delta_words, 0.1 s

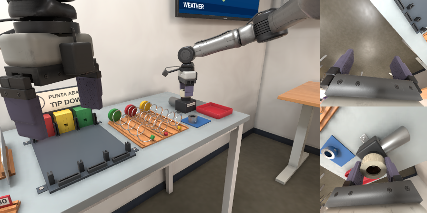R 119 250 891, 0 100 0, -25 0 97, 54. L -135 97 254, 0 100 0, 35 0 93, 94. Base. Camera 343, -1 34 94, 100 2 0

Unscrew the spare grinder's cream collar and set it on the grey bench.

R up 1 ccw 20 close 11 L right 0 B500500500
